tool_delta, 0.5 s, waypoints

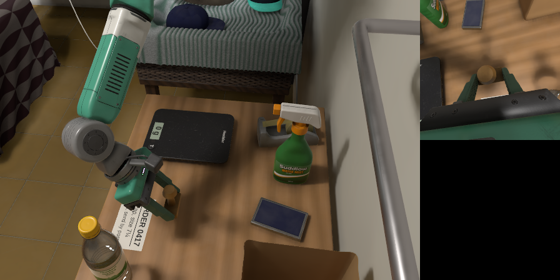R -105 679 433, 56 82 -7, -12 0 -99, 53. Camera 1549, -2 75 66, 100 3 0

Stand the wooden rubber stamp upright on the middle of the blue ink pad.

R660481607489500514490
